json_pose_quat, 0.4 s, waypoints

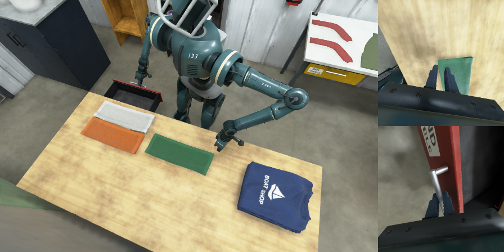R 164 -493 727, 49 -1 -87, 83 30 46, 12. L 258 378 921, 17 0 -99, 99 0 17, 17. Base. Camera 652 517 1936, -34 -32 -88, -65 76 -3
{"right": {"position": [0.164, -0.493, 0.727], "rotation": [0.207, 0.573, 0.779, 0.146], "gripper": 0.012}, "left": {"position": [0.258, 0.378, 0.921], "rotation": [0.063, 0.706, 0.703, 0.060], "gripper": 0.017}, "base": [0.000, 0.000, 0.000]}

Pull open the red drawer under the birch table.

{"right": {"position": [0.119, -0.508, 0.725], "rotation": [0.174, 0.581, 0.789, 0.104], "gripper": 0.000}, "left": {"position": [0.258, 0.378, 0.922]}}
